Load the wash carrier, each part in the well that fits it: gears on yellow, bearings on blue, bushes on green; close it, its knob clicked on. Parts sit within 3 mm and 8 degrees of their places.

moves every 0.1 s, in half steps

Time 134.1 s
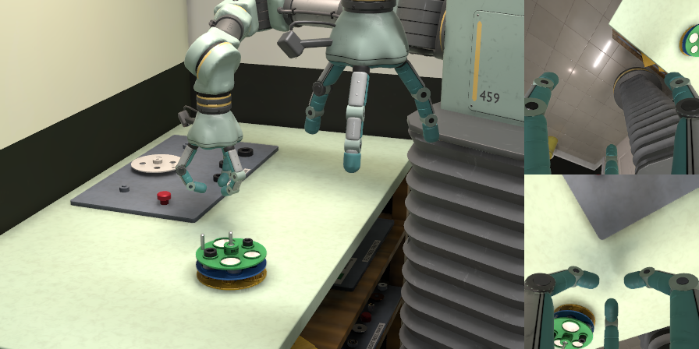C519 R475634616500600500598500520035t500474632i522513633m478512633e496563683 L526571494500600500430500572142t500582647i571459647m429459647e595521479

R501514655502488499500
R501514655502488499500e611532596
R501512655503486501500e611530583
R503512654500486500500
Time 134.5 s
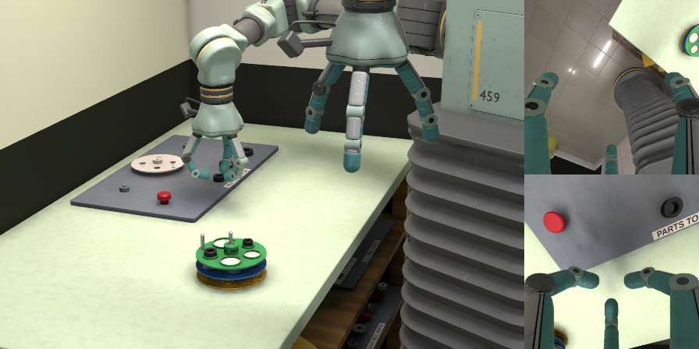C519 R475637640500600500596500526035t500474632i522513633m478512633e514568699 L526571494500600500430500572142t500582647i571459647m429459647e595521479

R503514654500486500500
R503514654500488500500
R501512655503488501500e588498543
R500512653503488501500e576498532
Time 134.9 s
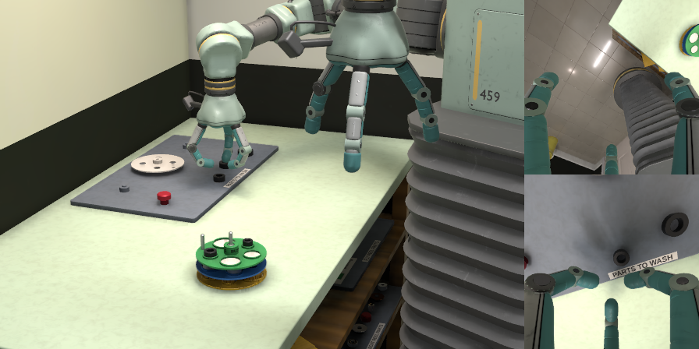C519 R475639664500600499594500533035t500474632i522513633m478512633e530569708 L526571494500600500430500572142t500582647i571459647m429459647e594521479

R500510640503490501500
R502508623500490500500
R502506593
R502504565
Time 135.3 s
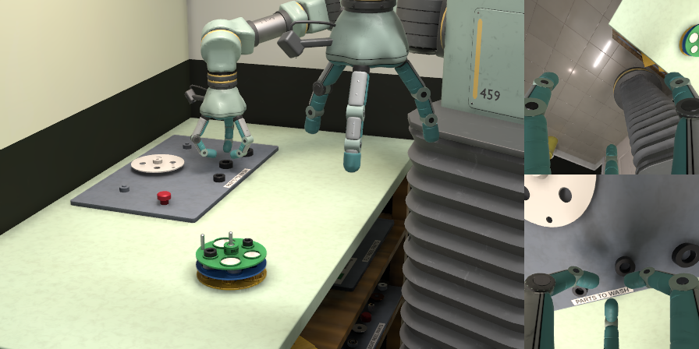C519 R475641683500600500593500538035t500474632i522513633m478512633e539568711 L526571494500600500430500572142t500582647i571459647m429459647e594521478

R503500537501498502500
R502498518
hold
hold
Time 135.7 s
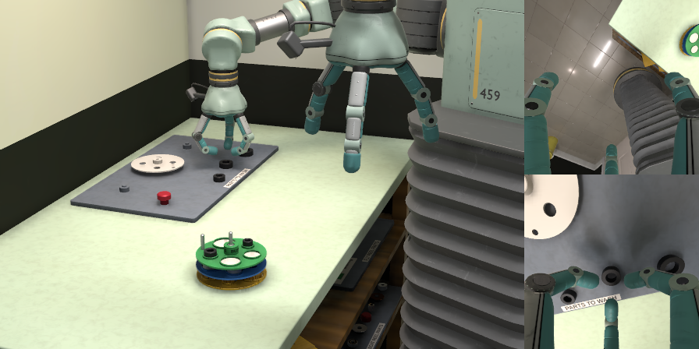C519 R475642689500600500592500539035t500474632i522513633m478512633e541568711 L526571494500600500430500572142t500582647i571459647m429459647e594521478

hold
R502504499
R502512499
R502520499
R502522499
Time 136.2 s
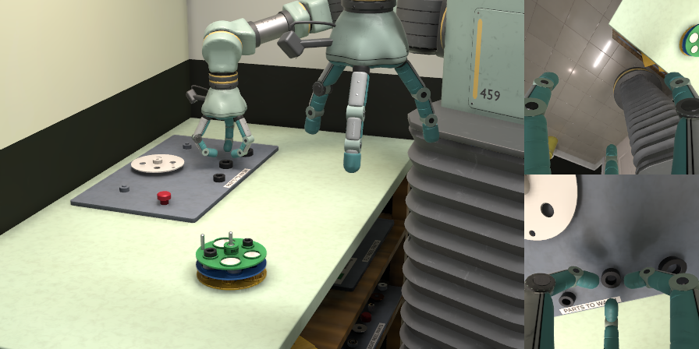C519 R475643689500600500592500539035t500474632i522513633m478512633e541569711 L526571494500600500430500572142t500582647i571459647m429459647e594521478

R502522499
R502518499t500505500i496497500m504498500
R504514499m505498500
Rt500505500i495497500
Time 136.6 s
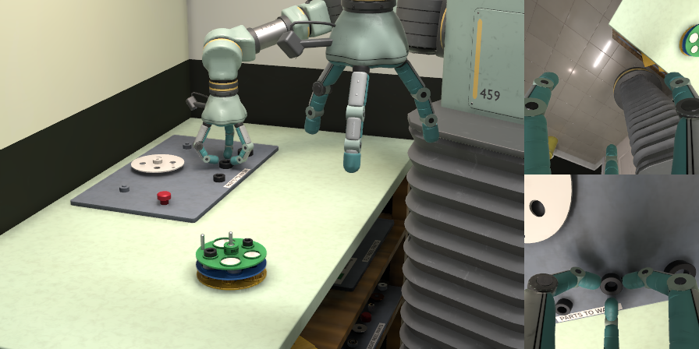C519 R475647689500600500592500539029t500478632i520511633m480511633e540570711 L526571494500600500430500572142t500582647i571459647m429459647e594521478

Rt500503501i496497500m505497500
Rt500503501m503498500
R502498499t500498500i499499499m501499499
R502498499t500500498i496498497m503498497e497508499
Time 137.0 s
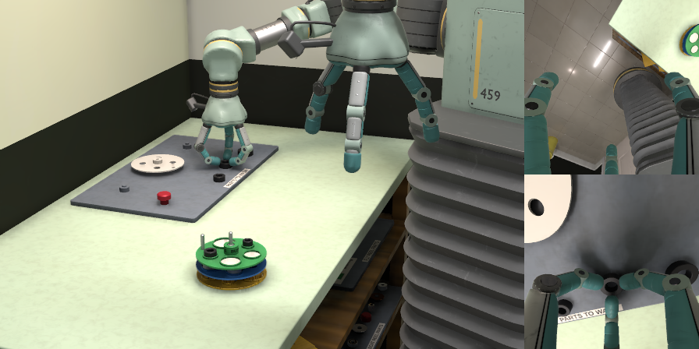C519 R475647689500600500592500539024t500480633i517509633m483510633e540570711 L526571494500600500430500572142t500582647i571459647m429459647e594521478

R503490497t500502497i495498496m504497496
R504480488500498500500i495498497
R505470462500490500500m505498497
R509464431500482500500t500504498i494497497m506497497
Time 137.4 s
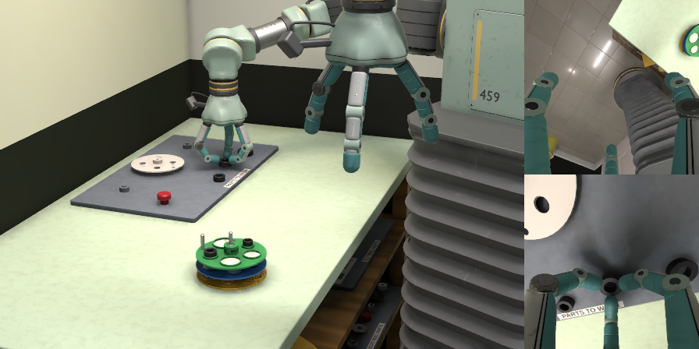C519 R475646688500600500592500539024t500479632i516509632m483509632e540570711 L526571494500600500430500572142t500582647i571459647m429459647e594521479

R509466397500470500500i493496496m507497496e462486488
R512468374500462500500e446488481
R512470364500454500500e433494473
R513472359500452500500
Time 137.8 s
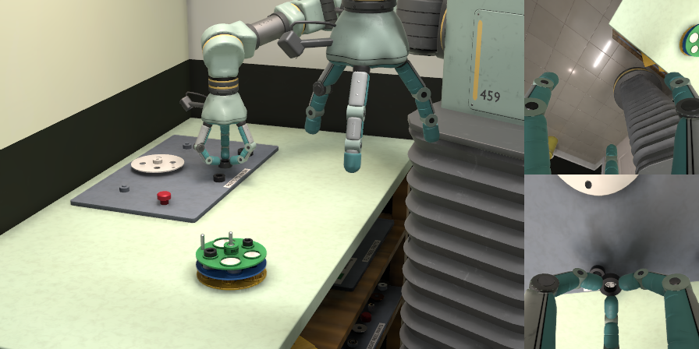C519 R476641670500600500583500556024t500479632i517509632m483509632e533568709 L526571494500600500430500572142t500582647i571459647m429459647e594521479

R513472361500450500500
R513472361500450500500
R514472363500450500500i494497496m506497497
R515474365500450500500t500503498i495498497m505498497
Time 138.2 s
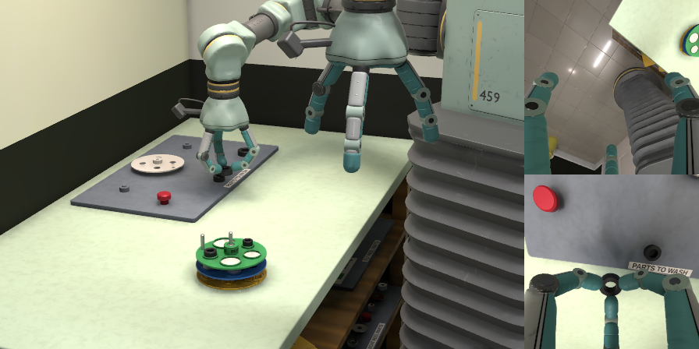C519 R477637648500600501565500576024t500479632i517509632m483509632e520566703 L526571494500600500430500572142t500582647i571459647m429459647e594521479

R514474367500450500500
R514474369497450499500
R514474369499450498500i495497497m505498498
R515476371499450498500
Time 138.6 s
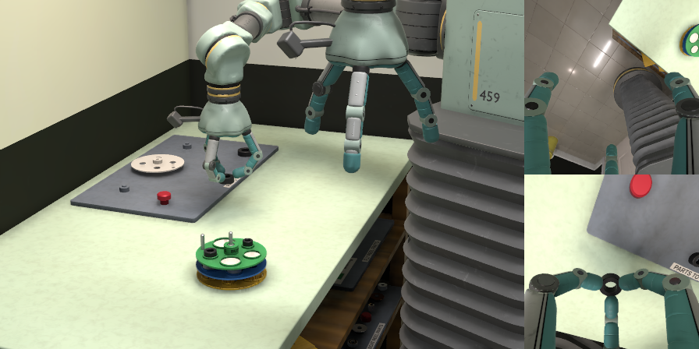C519 R478634628500600500542500591024t500479632i517509632m483509632e505564692 L526571494500600500430500572142t500582647i571459647m429459647e594521479

R512474370500450500500
R512474370498448501500e412484392
R514474367498450501500e416478381 Le496500501
R513474366498450501500
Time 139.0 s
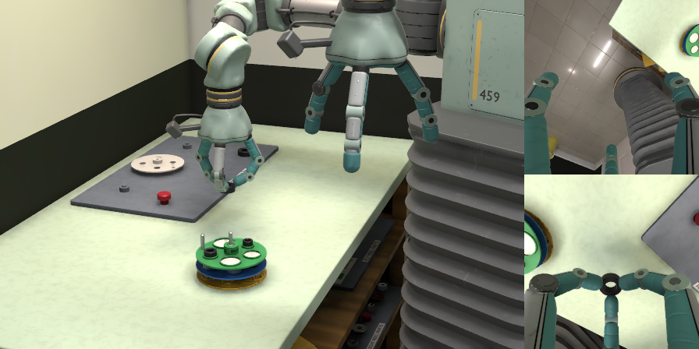C519 R479630610500600500519500598024t500479632i517509632m483509632e491562676 L526571494500600500430500572142t500582647i571459647m429459647e594520479

R512474364500450500500
R513472361500450500500
R515474359500450500500
R514478357498452501500
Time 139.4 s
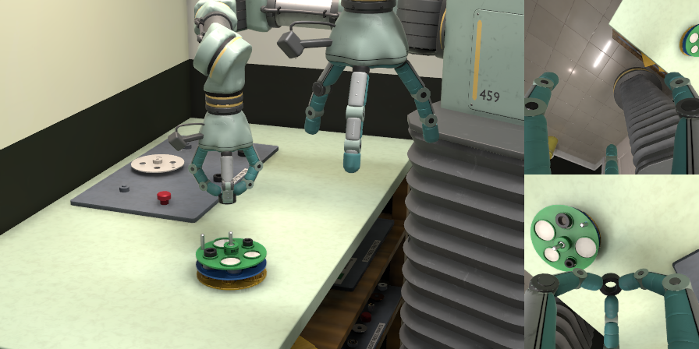C519 R481626586500600501489499599024t500479632i517509632m483509632e480558655 L526571494500600500430500572142t500582647i571459647m429459647e595520479

R514492357498454501500
R514508363498460501500
R514534386500472500500
R510550417
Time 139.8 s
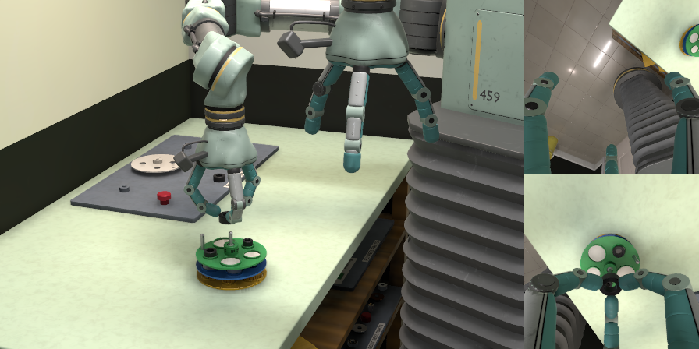C519 R482627564500600501467500594024t500479632i517509632m483509632e475557633 L526571494500600500430500572142t500582647i571459647m429459647e595520479

R508552450t500503499m505497497
R504544475498498501500
R503526490
R503512497
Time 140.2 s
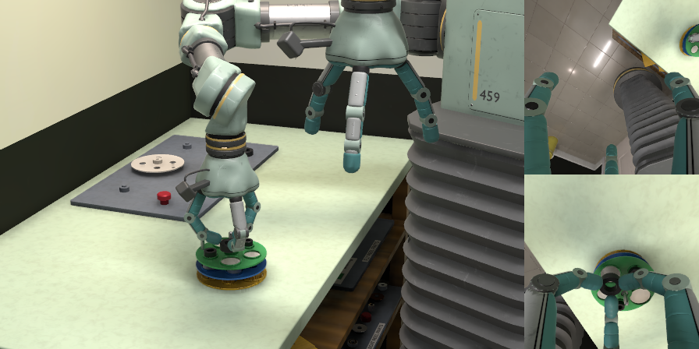C519 R482635558500600500464500593024t500479633i517509632m483509632e474561626 L526571494500600500430500572142t500582647i571459647m429459647e595520479

hold
hold
hold
R503502501
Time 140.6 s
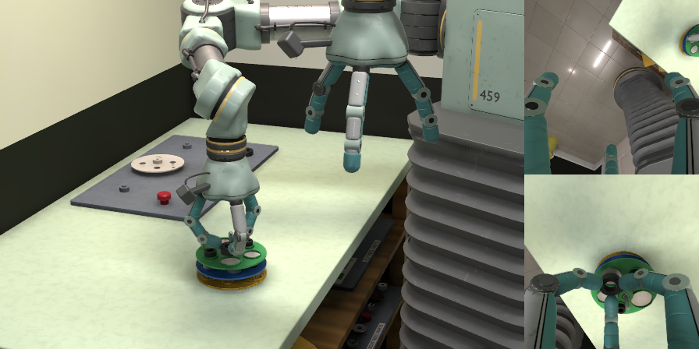C519 R482636557500600500464500593024t500479633i517509632m483509632e474561626 L526571494500600500430500572142t500582647i571459647m429459647e595520479

R503508501
R503514501
R503516501
R503514501
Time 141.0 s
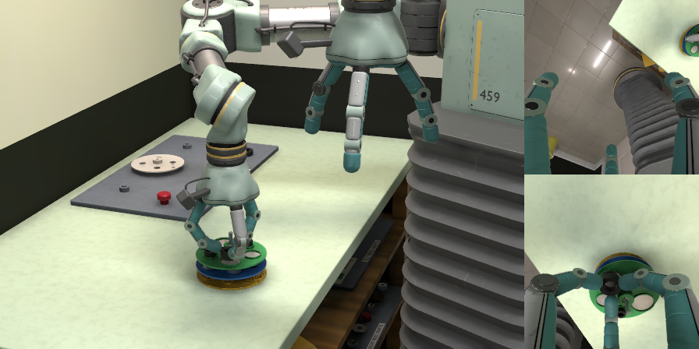C519 R482638558500600500464500593024t500479633i517509632m483509632e474563626 L526571494500600500430500572142t500582647i571459647m429459647e595520479

R504510501t500502499i496498498m504498498
R504506501t500501499i499499499m501499499
R504504501t500499500i501500500m499500500
Rt500498500i502501500m498501500
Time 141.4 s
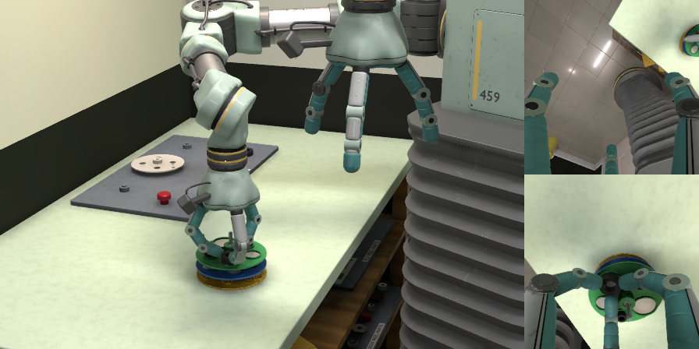C519 R483640558500600500464500593024t500478632i517509632m483509632e474564626 L526571494500600500430500572142t500582647i571459647m429459647e595520479

R502498499t500497500i503502500m497502500
R503486501i503502500m497502500
R502472506t500499500i502502500
R503454526m499501500
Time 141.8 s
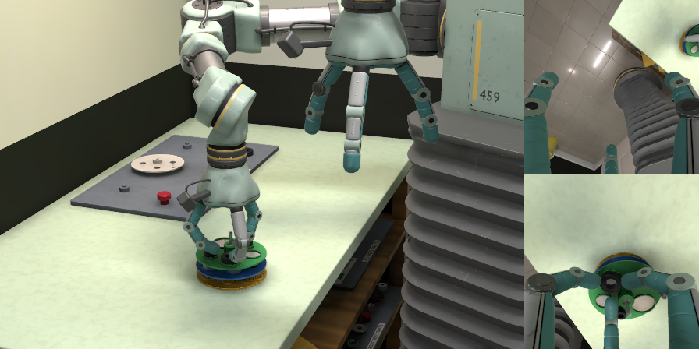C519 R482638558500600500464500593031t500476633i520511632m480511632e474563626 L526571494500600500430500572142t500582647i571459647m429459647e595520479

R503444554500504500500t500497500i503503500m497502500
R503450590500516500500t500496500i504503500m496503500
R503464620500528500500
R502484640500540500500
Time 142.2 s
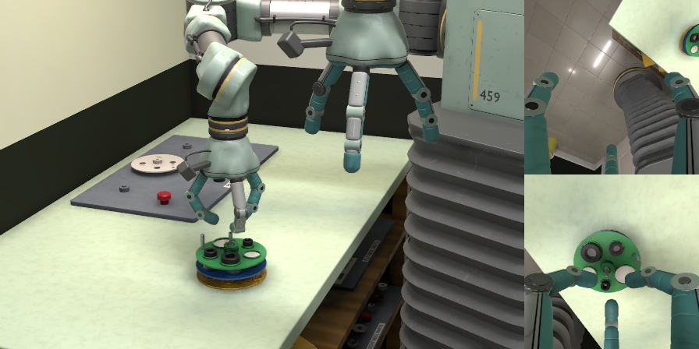C519 R483631572500600500472500596039t500472633i524513632m477514632e475559638 L526571494500600500430500572142t500582647i571459647m429459647e595520479

R503498648500546500500
R503506650502548499500
R503508648502550499500
R504510645502550499500
